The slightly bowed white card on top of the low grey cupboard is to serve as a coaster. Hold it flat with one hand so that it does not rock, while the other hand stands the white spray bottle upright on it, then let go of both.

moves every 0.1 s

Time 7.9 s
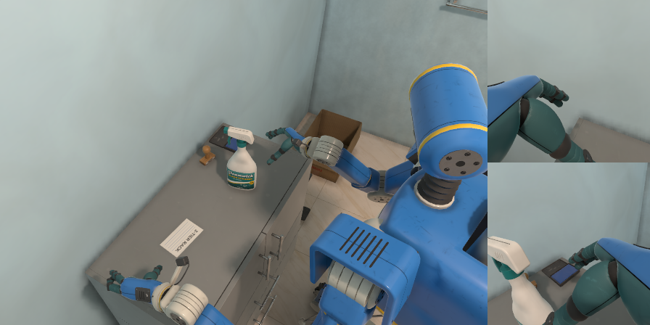C547 R522718466423563508506495600096t515488623i521606624m504606625e618746448 L430729363471563572596517524096t515512623i521394624m504394625e532742297

R500520486496514500500e492505484 L512529544497502503500
R496520488496513501500e490506481 L513528544496502503500
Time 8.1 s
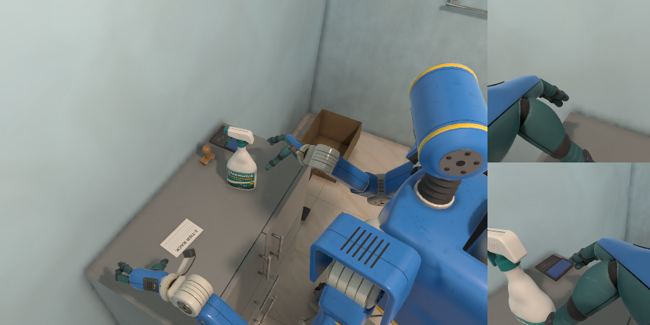C547 R521723463424563514516497599096t515488623i521606624m504606625e617747445 L432735372470564571596520522096t515512623i521394624m504394625e534745302

R492519491497511501500 L513529543496502503500
R489517497 L511530541497502502500
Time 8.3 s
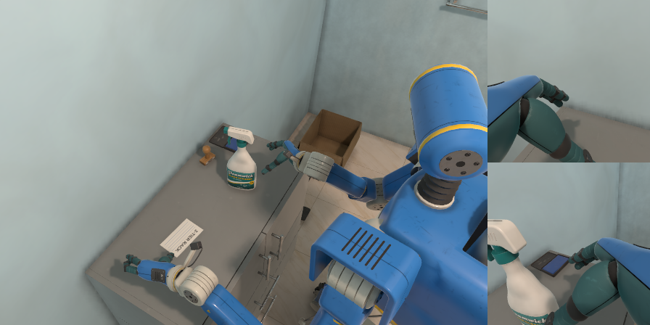C547 R519727462425563518523500597096t515488623i521606624m504606625e615748442 L434741380470565569595522520096t515512623i521394624m504394625e536748308

R489513501499503500500 L509530538498502501500
R493507502 L505527529
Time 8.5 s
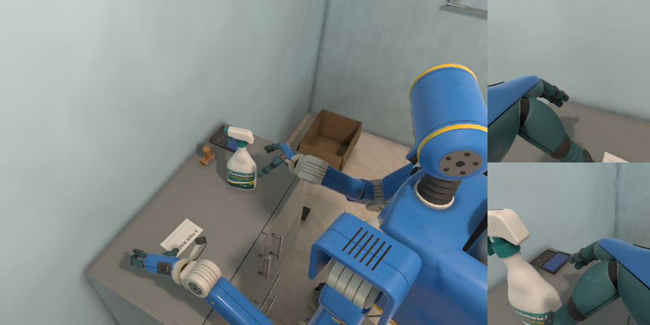C547 R517729462425563519524500597096t515488623i521606624m504606625e614748440 L435747388471566569596523519096t515512623i521394624m504394625e538751313

L502522519499501501500
L501514508
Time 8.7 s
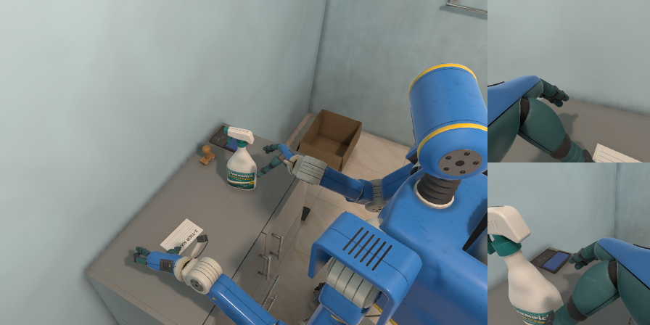C547 R516730462425563519524500597096t515488623i521606624m504606625e614748440 L435752391471566569596523518096t515512623i521394624m504394625e539752317

L501504502
hold
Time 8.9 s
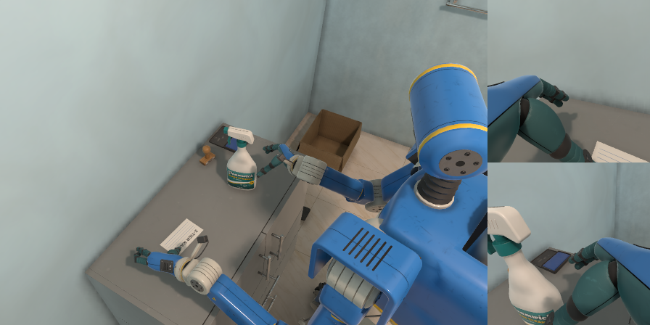C547 R516730462425563518524500597096t515488623i521606624m504606625e614748440 L435753391471566569596523518096t515512623i521394624m504394625e539752317

hold
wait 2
R502498500 L501497500
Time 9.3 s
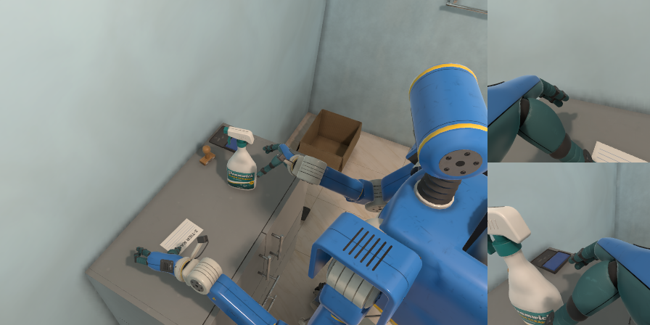C547 R516730462425563518524500597096t515488623i521606624m504606625e614748440 L435753391471566569596523518096t515512623i521394624m504394625e539752317

R503497500 L502496499
hold
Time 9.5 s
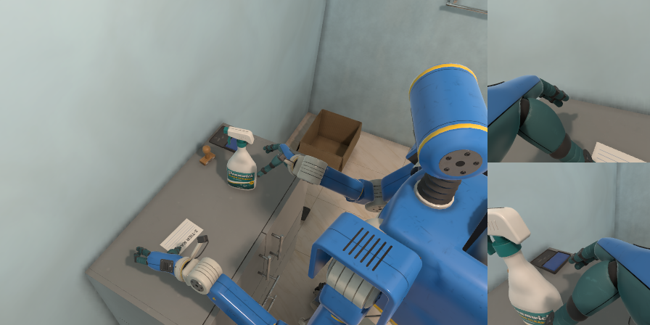C547 R517729462425563518524500597096t515488623i521606624m504606625e614748440 L436752391471566569596523518096t515512623i521394624m504394625e539752317

hold
hold
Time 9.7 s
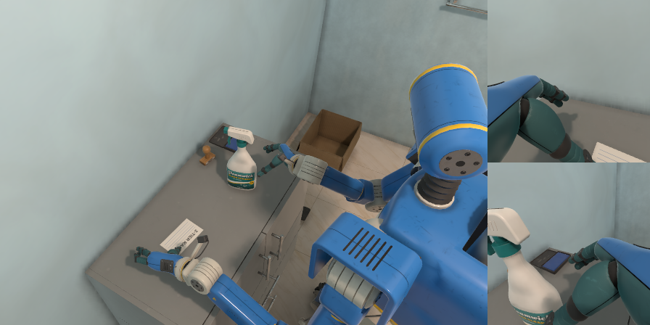C547 R517729462425563518524500597096t515488623i521606624m504606625e614748440 L436752391471566569596523518096t515512623i521394624m504394625e539752317

R492504503t500503501i500497501m500496500 L499502504
R483511505t500512501i500488501m500488500e493496504 L497505507
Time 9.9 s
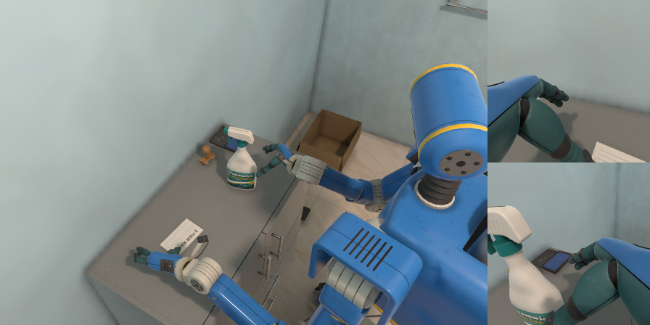C547 R515730463425563518524500597096t515489624i521604625m504604625e613748440 L435753391471566569596523518096t515512623i521394624m504394625e539752317

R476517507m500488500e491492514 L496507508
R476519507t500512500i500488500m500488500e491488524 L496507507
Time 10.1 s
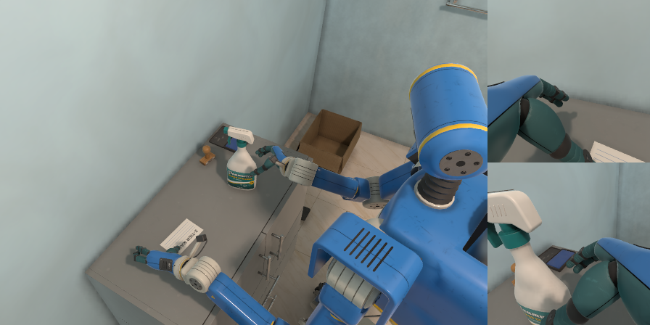C547 R510734464425563519524500597081t515499624i521594626m504595625e612747442 L434755393471566569596523518096t515512623i521394624m504394625e539752319

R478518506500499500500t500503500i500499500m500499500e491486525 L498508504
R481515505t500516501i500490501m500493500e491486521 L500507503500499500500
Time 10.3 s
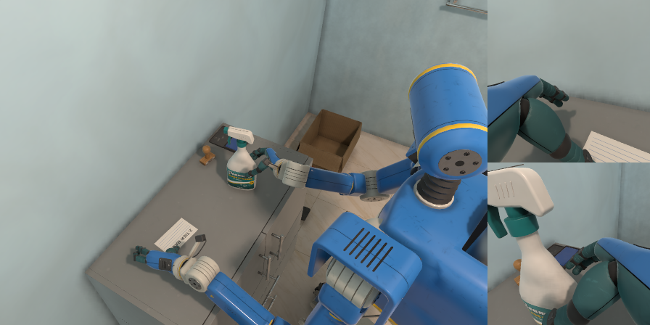C547 R505738465425563518524500597076t515502624i521592626m504593625e610744447 L433757394471566569596523518096t515512623i521394624m504394625e538752320

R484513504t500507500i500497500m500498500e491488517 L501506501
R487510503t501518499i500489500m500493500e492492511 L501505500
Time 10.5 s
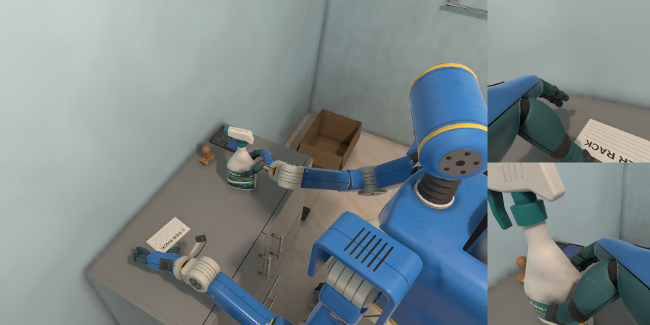C547 R502741466425563518524500597063t515511625i521587626m504589625e608742451 L433758394470566569595523519096t515512623i521394624m504394625e539752321

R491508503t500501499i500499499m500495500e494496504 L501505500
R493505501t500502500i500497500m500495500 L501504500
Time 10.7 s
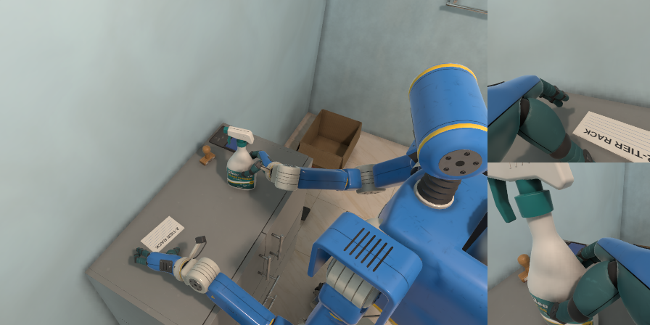C547 R500743467425563518523500597056t516514624i521584626m504586625e607741452 L433759394470566569595523519096t515512623i521394624m504394625e539753321

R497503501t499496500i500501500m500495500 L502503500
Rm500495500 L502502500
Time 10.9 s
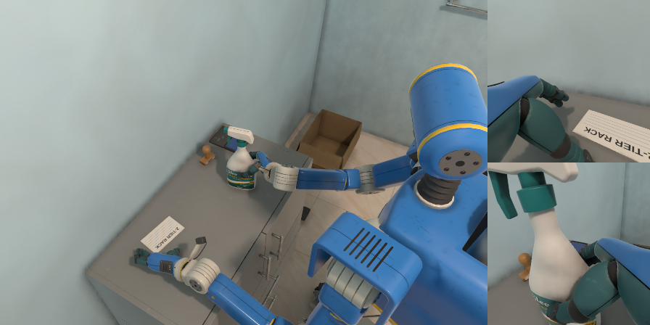C547 R499743467425563518523500597057t515512624i521584626m504583625e606741451 L433760394470566569595523519096t515512623i521394624m504394625e540753321

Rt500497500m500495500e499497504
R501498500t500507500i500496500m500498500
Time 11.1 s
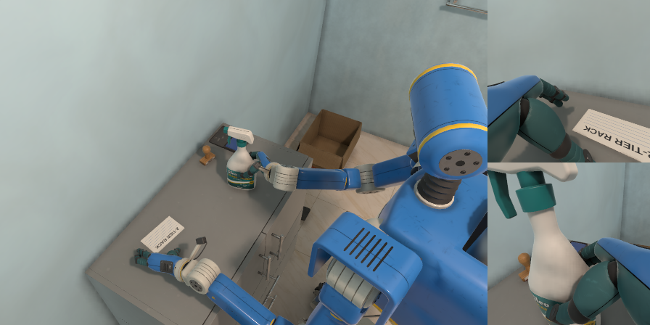C547 R499743467425563518523500597057t515511624i521584626m504582626e606740452 L434760394470566569595523519096t516512623i521394624m504394625e540753321

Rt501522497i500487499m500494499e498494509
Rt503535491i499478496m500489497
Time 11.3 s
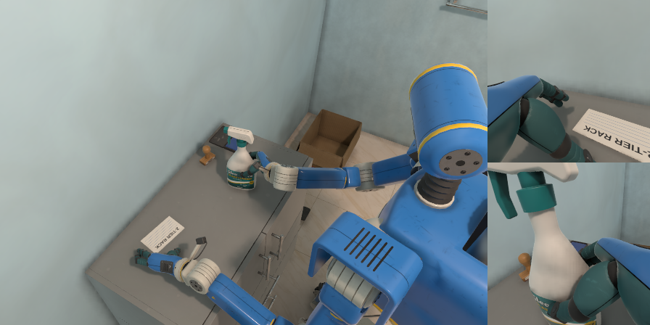C547 R499743467425563518523500597051t515516624i521581626m504582626e606739453 L434760394470566569595523519096t516512623i521394624m504394625e540753321

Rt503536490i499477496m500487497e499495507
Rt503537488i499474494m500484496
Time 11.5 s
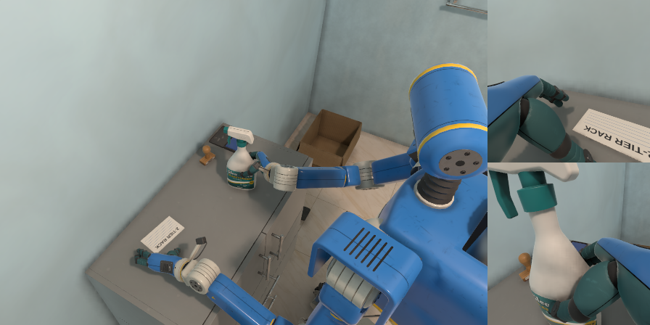C547 R499743467425563518523500597050t515517624i521581626m504582625e606739454 L434760394470567569595523519096t516512623i521394624m504394625e540753321

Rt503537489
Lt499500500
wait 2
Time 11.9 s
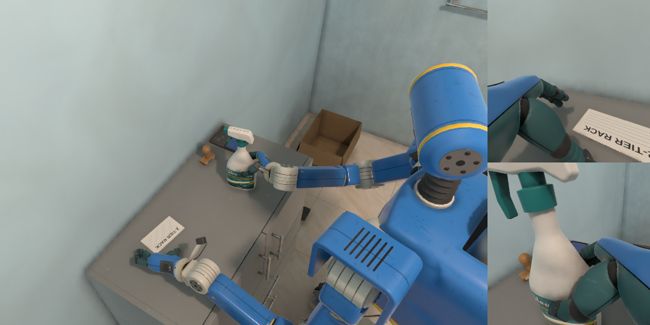C547 R499743467425563518523500597050t515516624i521581625m504581625e606738455 L434760394470566569595523519096t516512623i521394624m504394625e540753321

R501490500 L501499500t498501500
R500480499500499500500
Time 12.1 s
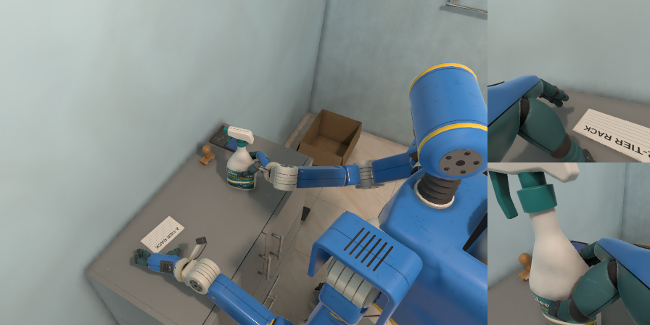C547 R499743467425564518523500597050t514516624i520580625m503581625e606738455 L434760394470566569595523519096t516512623i521394624m504394625e540753321

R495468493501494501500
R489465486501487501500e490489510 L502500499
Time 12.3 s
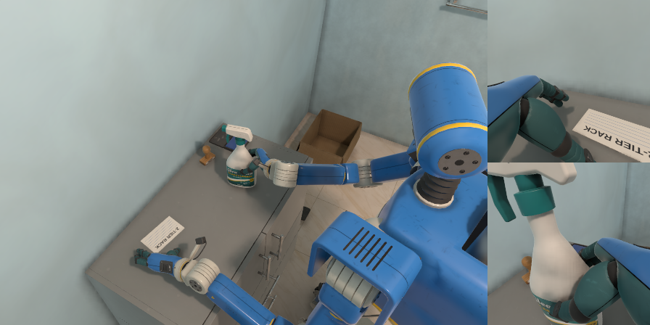C547 R498738466425564516521500598050t513516624i520580625m503581625e604737456 L433761394471567569596523519096t516513623i521394624m504394625e540753321

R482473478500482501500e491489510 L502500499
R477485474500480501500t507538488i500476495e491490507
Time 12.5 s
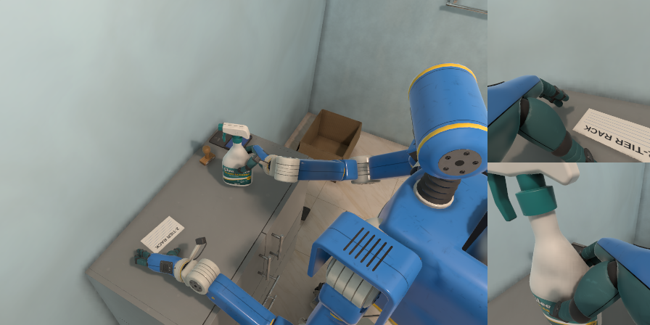C547 R494733462423563507509500600050t512516624i520580625m503581625e602735458 L433761394470566569596523519096t517512623i521394624m504394625e540753321

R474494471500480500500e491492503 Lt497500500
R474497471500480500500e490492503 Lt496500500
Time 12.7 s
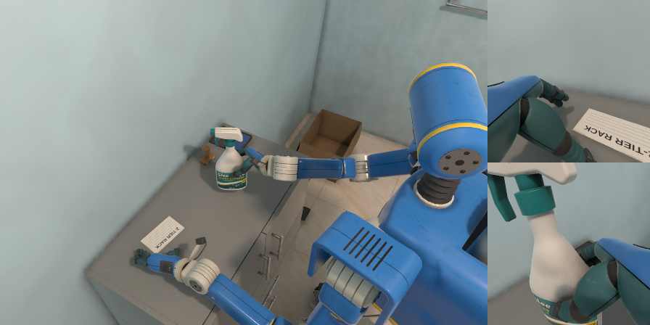C547 R489732456423564496495500600050t513516624i520580625m503581625e600733458 L433761394470566569596523519096t516512623i521394624m504394625e540753321

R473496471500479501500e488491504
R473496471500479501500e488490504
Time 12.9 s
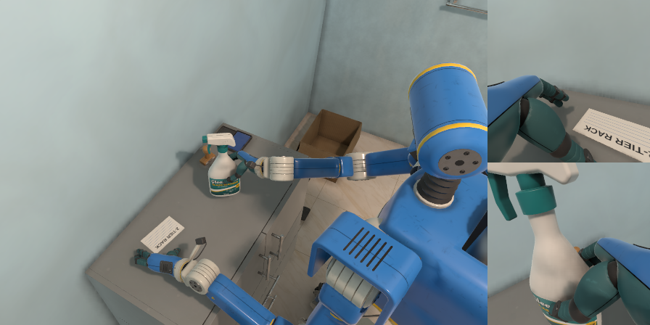C547 R483732450424564486481500598050t513516624i520580625m503581625e598732459 L433761394471566569596523519096t516512623i521394624m504394625e540753321

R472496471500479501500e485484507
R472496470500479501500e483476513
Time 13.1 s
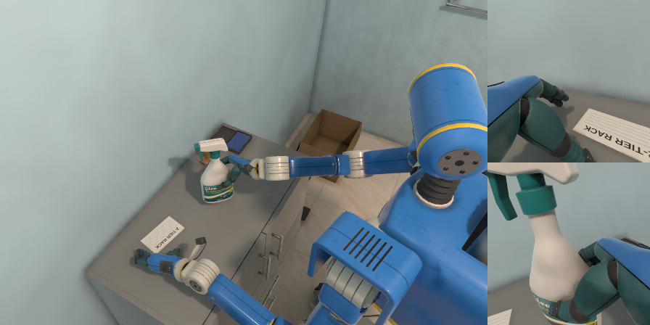C547 R477732443427564475467500594050t514516624i520580625m503581625e595729460 L433761394471566569596523519096t516512623i521394624m504394625e540753321

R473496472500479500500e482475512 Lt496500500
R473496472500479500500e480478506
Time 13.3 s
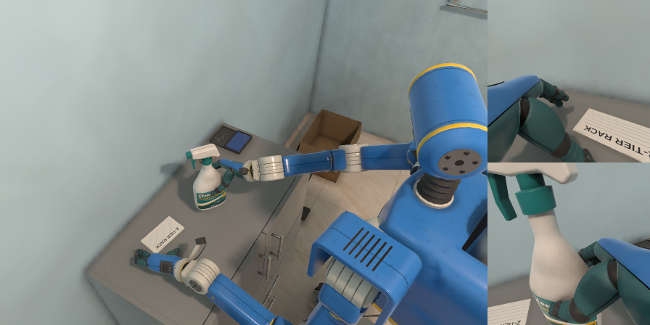C547 R472732437431564465454500589050t514516624i520580625m503581625e592724462 L433761394471566569596523519096t516512623i521394624m504394625e540753321

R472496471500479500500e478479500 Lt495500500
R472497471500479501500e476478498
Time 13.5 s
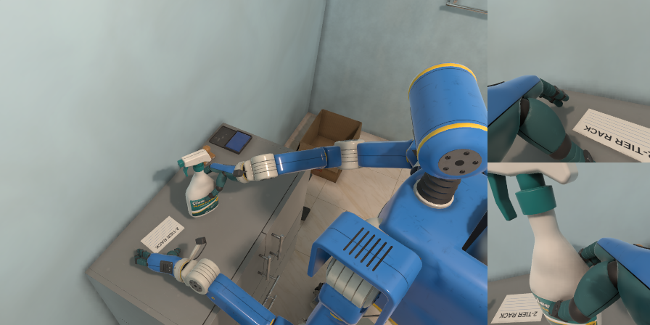C547 R466733431437564455442500581050t514516624i520580625m503581625e587720462 L433761394471566569596522519096t516512623i521394624m504394625e540753321

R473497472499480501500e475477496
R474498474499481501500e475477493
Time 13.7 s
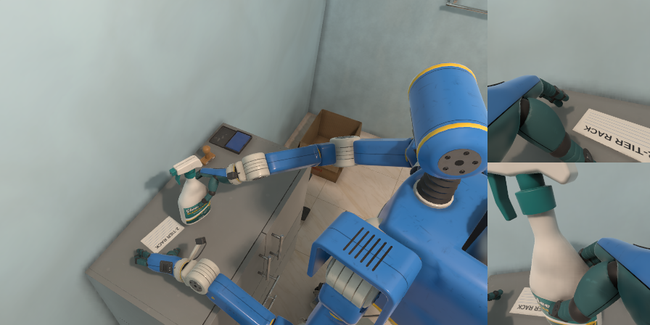C547 R460733425444564447431500572050t514516624i520580625m503581625e583716461 L433761394471566569596522519096t516512623i521394624m504394625e540753321

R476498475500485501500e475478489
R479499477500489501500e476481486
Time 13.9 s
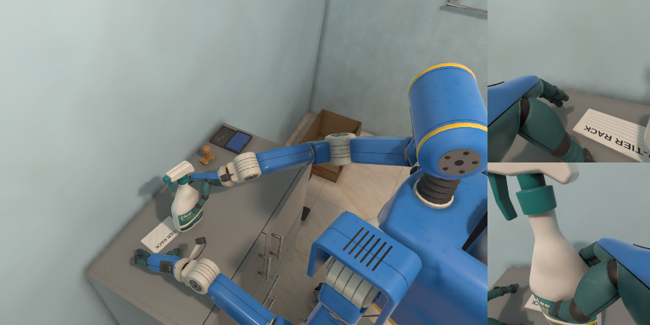C547 R455733420450563441423500564050t514516624i520580625m503581625e578711459 L433761394471566569596522519096t516512623i521394624m504394625e540752321

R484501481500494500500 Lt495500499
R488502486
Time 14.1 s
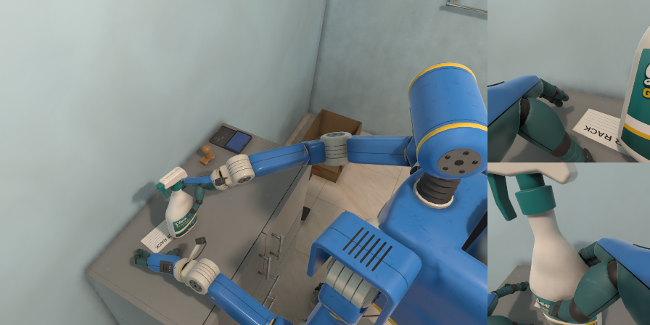C547 R451734415454564438420500560050t514516624i520580625m503581625e574709456 L433761394471566569596522519096t516512623i521394624m504394625e540752321

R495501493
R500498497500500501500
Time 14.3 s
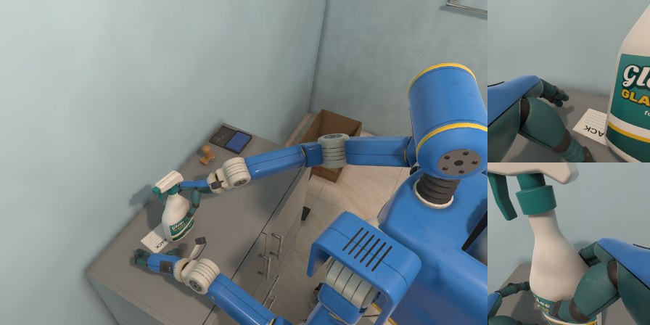C547 R450735413454564438420500560050t514516624i520580625m503581625e572708454 L433761394471566569596522519096t516512623i521394624m504394625e540753321

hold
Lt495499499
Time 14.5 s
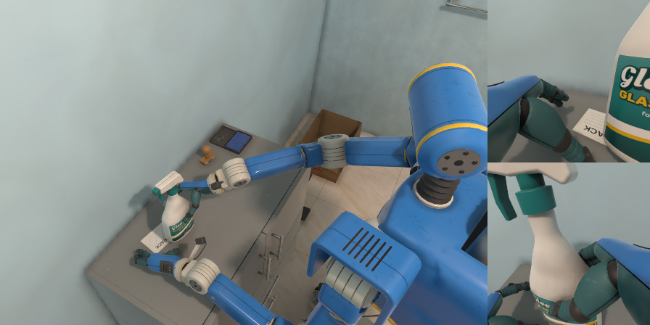C547 R450736413454563438420500560050t514516624i520580625m503581625e572709454 L433761394471566569596522519096t515512623i521394624m504394625e540753321

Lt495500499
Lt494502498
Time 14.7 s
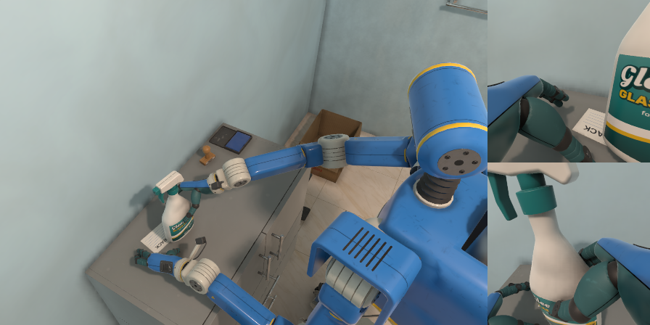C547 R450735413454563438420500560050t514516624i520580625m503581625e572709454 L433761394470566569596522519096t515512622i521394624m504394625e540753321

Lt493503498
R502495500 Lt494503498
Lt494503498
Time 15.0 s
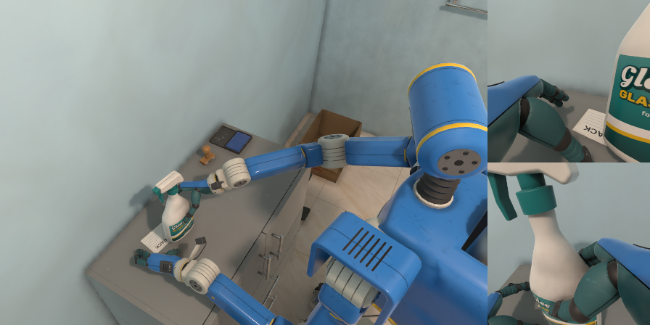C547 R450735413454563438420500560050t514516624i520580625m503581625e572709454 L433761394470566569595522519096t514513622i521394624m504394625e540753321

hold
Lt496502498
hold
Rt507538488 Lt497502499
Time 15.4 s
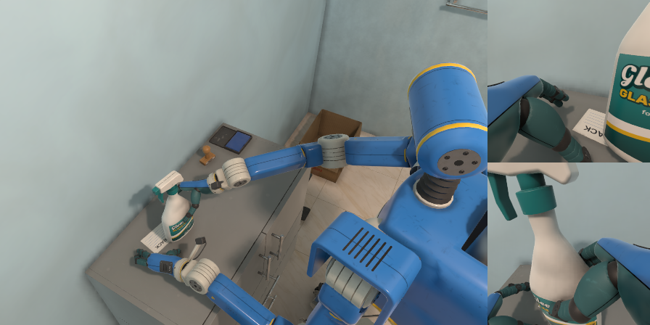C547 R450735413454563438420500560050t514516624i520580625m503581625e572709454 L433761394471566569596522519096t513514621i521394624m504394625e540753321

L499496496500501501500
L495490491t498501499
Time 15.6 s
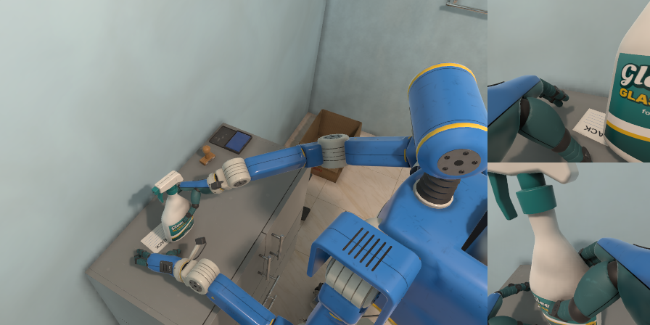C547 R450735413454563438420500560050t515516625i520580625m503581625e572709454 L433761394471566569596522519096t513515620i521394624m504394625e540752321

L485483489500501501500
L474478494501503501500t503498502
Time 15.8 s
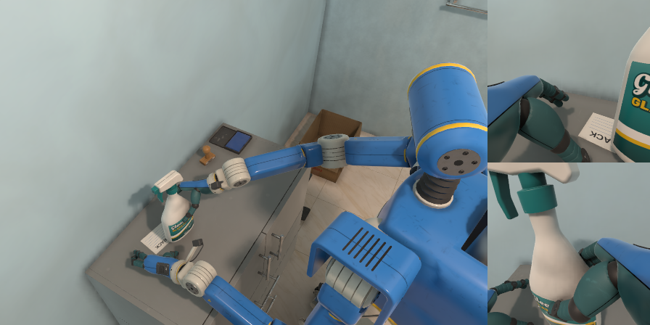C547 R449735413454563438420500560050t515516625i520580625m503581625e572709454 L430758392471566569596523518096t511516620i521394624m504394625e537751318

L468479502501504502500t504497503
L470484509501503502500
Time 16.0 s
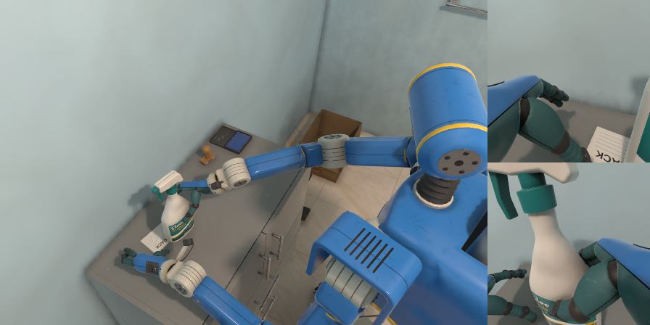C547 R449735413454563438420500560050t515516625i520580625m503581625e572709454 L424754392472566570596523516096t513514622i521394624m504394625e529748317

L480490510501502501500
L492493507
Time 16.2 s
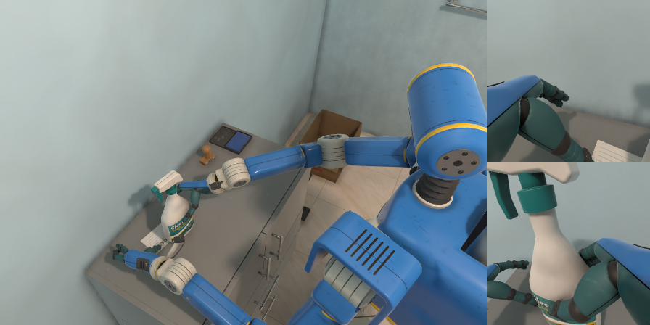C547 R449735413454563438420500560050t515516625i520580625m503581625e572709454 L419753394473565571596524515096t515513623i521394624m504394625e524747318

L500496502
hold
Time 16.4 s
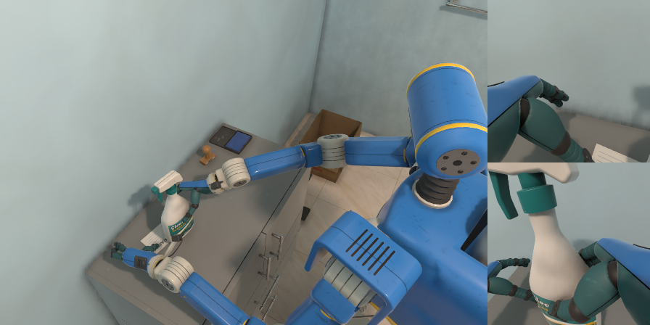C547 R449735413454563438420500560050t515516625i520580625m503581625e572709454 L418752394473565571596524514096t515513623i521394624m504394625e523746319

hold
hold
